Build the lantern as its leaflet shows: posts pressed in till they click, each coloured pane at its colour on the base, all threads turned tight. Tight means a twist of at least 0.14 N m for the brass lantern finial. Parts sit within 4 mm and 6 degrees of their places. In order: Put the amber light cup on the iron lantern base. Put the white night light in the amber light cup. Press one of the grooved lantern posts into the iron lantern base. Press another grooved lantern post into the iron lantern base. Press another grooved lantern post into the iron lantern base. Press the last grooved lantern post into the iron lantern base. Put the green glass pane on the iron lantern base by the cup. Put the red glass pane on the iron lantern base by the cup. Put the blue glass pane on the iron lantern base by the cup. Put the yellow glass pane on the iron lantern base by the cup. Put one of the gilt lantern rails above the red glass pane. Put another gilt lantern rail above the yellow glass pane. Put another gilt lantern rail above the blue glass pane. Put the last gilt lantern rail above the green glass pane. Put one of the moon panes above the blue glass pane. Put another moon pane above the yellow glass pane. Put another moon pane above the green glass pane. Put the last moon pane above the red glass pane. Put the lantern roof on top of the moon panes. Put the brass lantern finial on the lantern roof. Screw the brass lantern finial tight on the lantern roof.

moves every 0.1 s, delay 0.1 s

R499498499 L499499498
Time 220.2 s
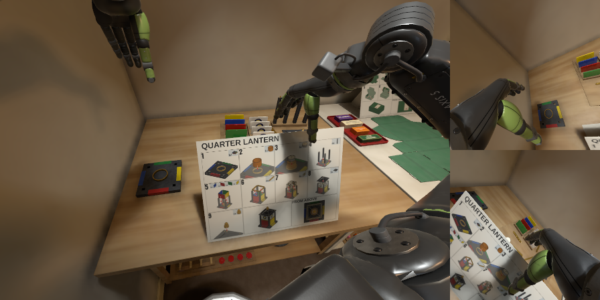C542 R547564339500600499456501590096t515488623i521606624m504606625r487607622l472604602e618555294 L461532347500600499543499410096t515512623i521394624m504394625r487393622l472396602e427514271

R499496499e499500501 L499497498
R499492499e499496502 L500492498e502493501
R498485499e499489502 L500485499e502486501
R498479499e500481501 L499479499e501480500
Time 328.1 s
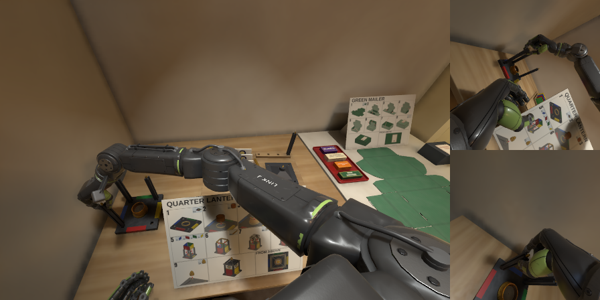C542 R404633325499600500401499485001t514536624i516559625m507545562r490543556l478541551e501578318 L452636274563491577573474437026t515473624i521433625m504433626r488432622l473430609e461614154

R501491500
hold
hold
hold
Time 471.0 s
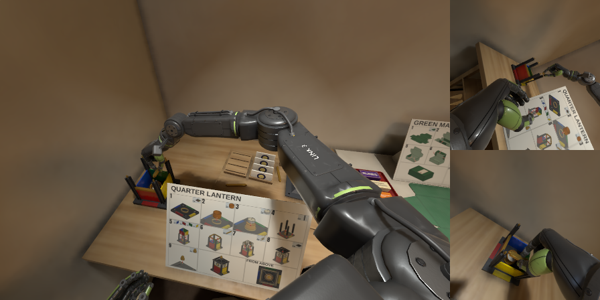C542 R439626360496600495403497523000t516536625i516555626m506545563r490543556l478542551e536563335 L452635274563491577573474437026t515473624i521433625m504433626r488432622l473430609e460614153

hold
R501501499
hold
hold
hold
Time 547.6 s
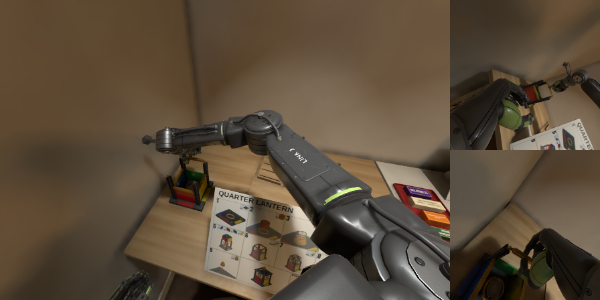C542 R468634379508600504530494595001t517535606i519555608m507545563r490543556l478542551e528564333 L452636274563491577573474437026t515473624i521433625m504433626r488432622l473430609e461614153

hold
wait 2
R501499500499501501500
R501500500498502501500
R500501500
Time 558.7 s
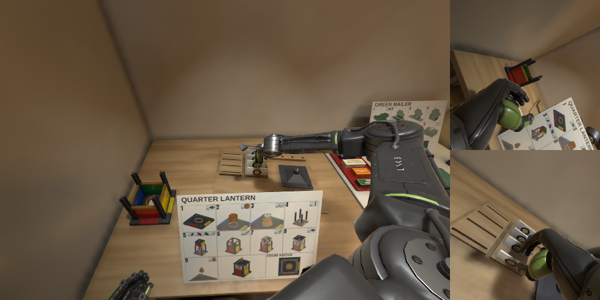C542 R544649387500600500510500600021t515529624i524565625m506565625r490540566l479539559e596564321 L452636274563491577573474437026t515473624i521433625m504433626r488432622l473430609e460614153

hold
R497499499
hold
hold
hold
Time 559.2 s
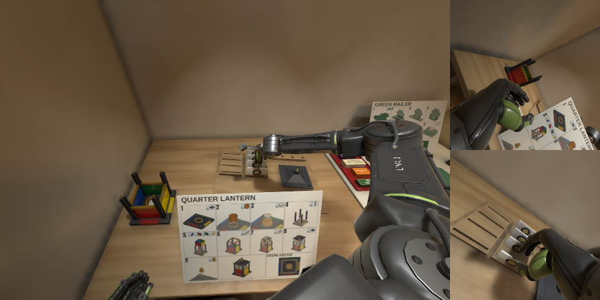C542 R543648387500600500510500600021t515529624i524565625m506565625r490540566l479539560e595564321 L452635274563491577573474437026t515473624i521433625m504433626r488432622l473430609e460614153

R499504499
R498510499499500500500
R498514499
R498515499
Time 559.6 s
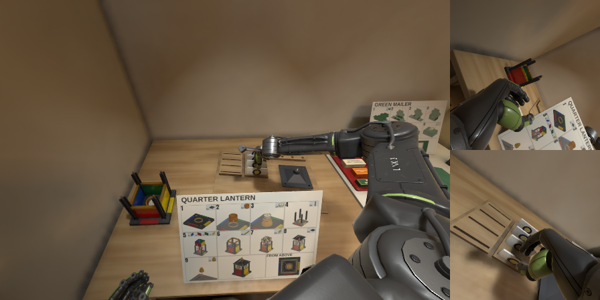C542 R543652387500600499510501600021t515529624i524565625m506565625r490540566l479539560e594565321 L452635274563491577573474437026t515473624i521433625m504433626r488432622l473430609e460614153

R499514499
R499510500
hold
hold
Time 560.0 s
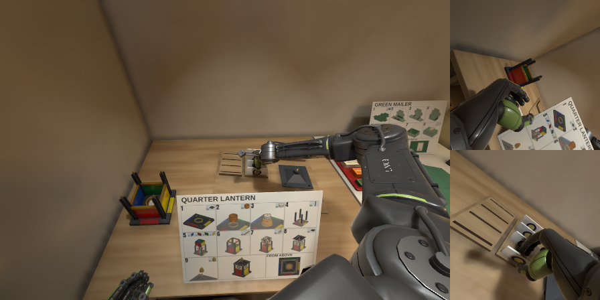C542 R543657387500600499510501600021t515529624i524565625m506565625r490540566l479539560e592568322 L452635274563491577573474437026t515473624i521433625m504433626r488432622l473430609e460614153

R500499499
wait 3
Rt500505500i500495500m500496500
hold
Rt500505500i500494500m500496500
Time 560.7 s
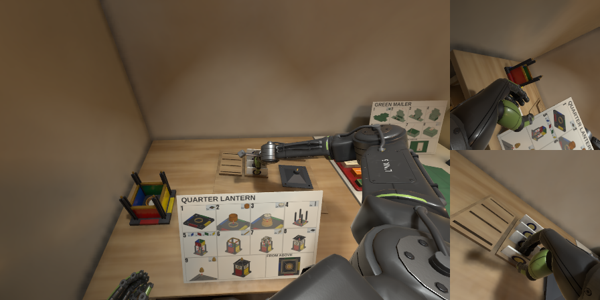C542 R543658387500600499510501600017t515531624i524562626m506563625r490540566l479539560e592568322 L452635274563491577573474437026t515473624i521433625m504433626r488432622l473430609e460614153

Rt500505500i500494500m500496500
Ri500494500m500496500
Rt500504500i500494500m500496500
Rt500504500i500494500m500495500
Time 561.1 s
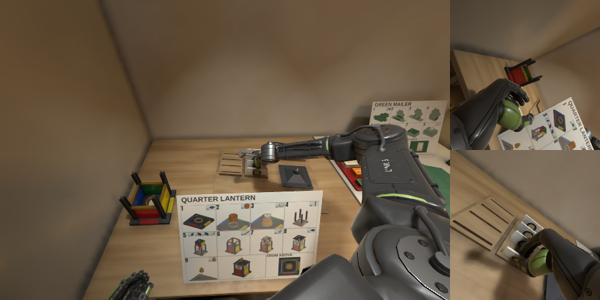C542 R543658387500600499510501600006t515536624i524555626m506558625r490540566l479539560e592568322 L452635274563491577573474437026t515473624i521433625m504433626r488432622l473430609e460614153

Rt500505500i500498499m500495500
Rt499500500i499499499m500495500
Rt500503499i499495498m500500499
Rt500509497i499494498m500499499r500500499l500500499
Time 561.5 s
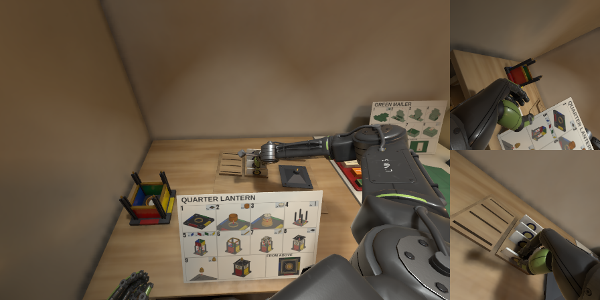C542 R543657387500600499510501600002t515536625i524552626m506553625r490540566l479539560e592568322 L452635274563491577573474437026t515473624i521433625m504433626r488432622l473430609e460614153

Rt501516495i499493498m499497498r500500497l500500497
Rt502519493i498492497m499495497l501500497
Rt502518494m500496498r500500497
R499495499t501516494i497490496m500496498r500500497l501501498
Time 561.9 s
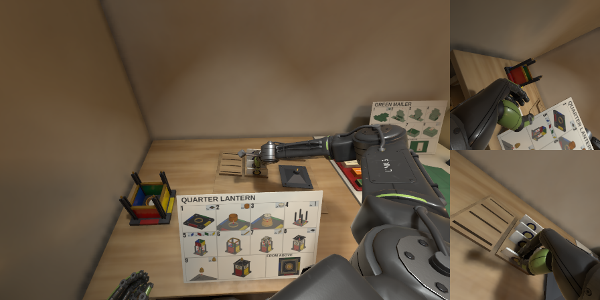C542 R543658387500600499510501600000t515538625i525552626m506553624r490540563l479539557e592568322 L452635274563491577573474437026t515473624i521433625m504433626r488432622l473430609e460614153

R499487500l500500498
R498476500
R496466498500499500500r500500497l500500498e508486496
R487463495500495500500e505484498
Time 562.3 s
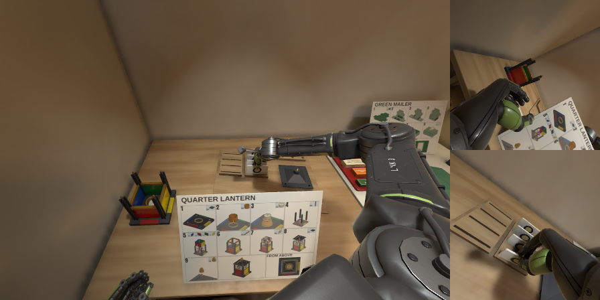C542 R542651386500600499510501600000t515539624i525552626m506554625r490540561l479539555e594566321 L452635274563491577573474437026t515473624i521433625m504433626r488432622l473430609e460614153

R473465490500490500500t502515495i497491497m499493497r500501497l500501498
R462472486500486499500
R455479485500483499500r500501498l500501498
R451484484500482500500
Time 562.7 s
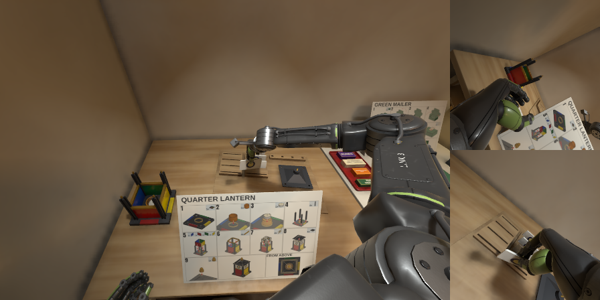C542 R533638383500600499497501600000t514538625i524551626m506554625r490541558l478540553e594561322 L452636274563491577573474437026t515473624i521433625m504433626r488432622l473430609e460614153

R452486483500482500500e482494512
R453485484500482500500t503516494i498492497r500501499l500501499e480491511
R453485484500482501500e478492511
R452485483499482500500
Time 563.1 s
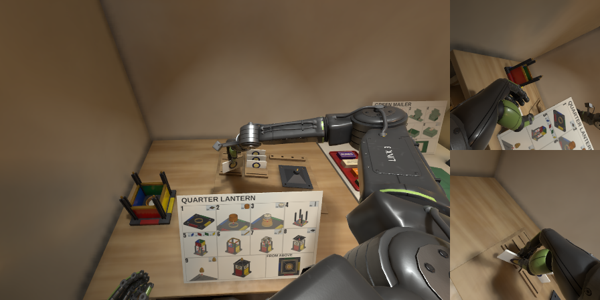C542 R512632377501600500469501595000t514538625i524551626m506554625r490541557l478541551e587558326 L452636274563491577573474437026t515473624i521433625m504433626r488432622l473430609e460614153

R452485482500482500500i498494497r499502499
R452484483500482501500
R452485483500482500500e470493510
R453485483500482500500e468492509
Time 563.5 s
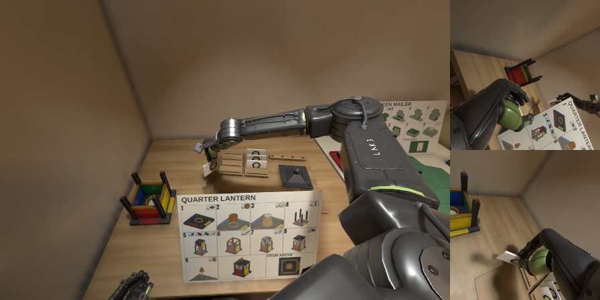C542 R488625369501600499442501581000t514538625i524550625m506553625r490543556l478542551e576555331 L452636274563491577573474437026t515473624i521433625m504433626r488432622l473430609e460614153

R452485483500482501500e469491507
R453486483500482501500e466494506
R453485483500482500500e466493504
R453485483500482500500
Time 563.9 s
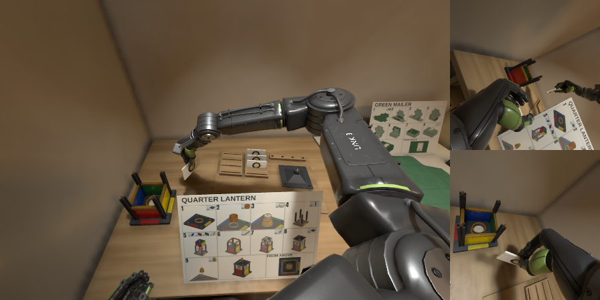C542 R470620363501600499424501565000t514537625i524549625m506553625r490543556l478542551e562552335 L452636274563491577573474437026t515473624i521433625m504433626r488432622l473430609e461614153

R453485483500482500500
R454485483500482501500
R454485483500482501500t504517494i498495498m500493496
R454485484500482500500e458503495
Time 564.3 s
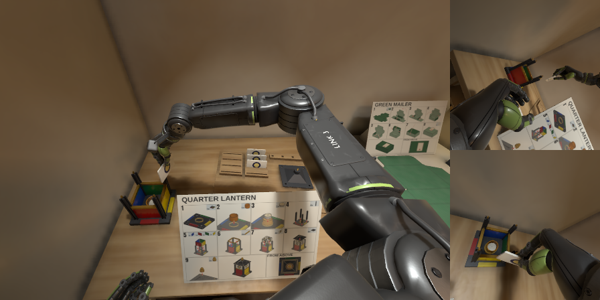C542 R447613355501600499408501538000t514537625i524549625m506553625r490543556l478542551e545551336 L452635274563491577573474437026t515473624i521433625m504433626r488432622l473430609e460614153

R453485483501482500500e455504492
R454486483501482501500e456505489
R455488484500483501500
R461495486500485501500
